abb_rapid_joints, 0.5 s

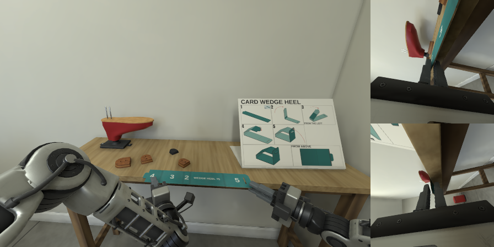R joints 74 75 -112 99 64 38 -79, 511 -286 0, 79 61 0, 0 0 -100, 11. L joints 95 -6 -140 89 21 -100 51, 572 58 1, 95 30 1, 1 0 -100, 8. Torso joints 237. Base. Camera 133 -10 373, 94 -10 -33, -10 -99 0
T_ROB_R: MoveAbsJ [73.5,75.5,-112.4,99.4,63.6,37.6,-79.0], vmax, fine, tool0;
T_ROB_R: g_MoveTo 11.1;
T_ROB_L: MoveAbsJ [94.8,-5.6,-140.4,88.5,20.8,-99.7,51.3], vmax, fine, tool0;
T_ROB_L: g_MoveTo 8.2;
Set_torso [236.7];
Set_base [0.0,0.0,0.0];

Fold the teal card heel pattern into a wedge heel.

T_ROB_R: MoveAbsJ [73.6,75.6,-112.3,99.6,63.5,37.5,-79.0], vmax, fine, tool0;
T_ROB_R: g_MoveTo 0.0;
T_ROB_L: MoveAbsJ [95.3,-5.1,-139.7,89.1,19.0,-101.5,46.0], vmax, fine, tool0;
T_ROB_L: g_MoveTo 0.0;
Set_base [0.2,0.0,0.0];
